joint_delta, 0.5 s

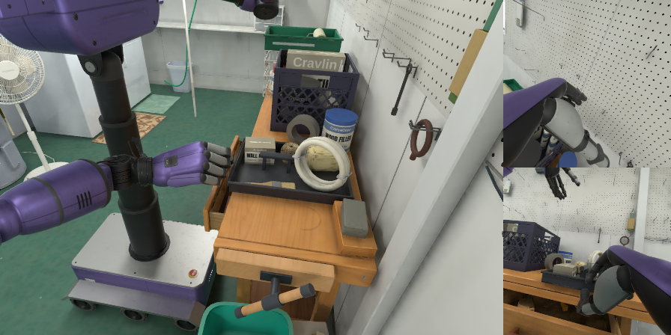R joints -6 46 -66 124 -83 -48 129, 442 -96 24, 58 56 -59, 75 -8 66, 6, tips 29 59 196, 30 107 198, 11 76 129, -17 69 114, -37 69 104. L joints 74 29 -44 133 25 -118 126, 738 171 634, 68 -50 -53, -62 -79 -4, 168, tips 26 19 216, 37 -182 218, 7 -183 219, -22 -184 213, -49 -181 180. Torso joints 627. Camera 650 -876 597, -12 81 -58, 99 16 3

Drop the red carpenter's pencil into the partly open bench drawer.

R499518504559545492443519t499487500i498512499m500500500r500502501l500500500 L501500500500501500500500
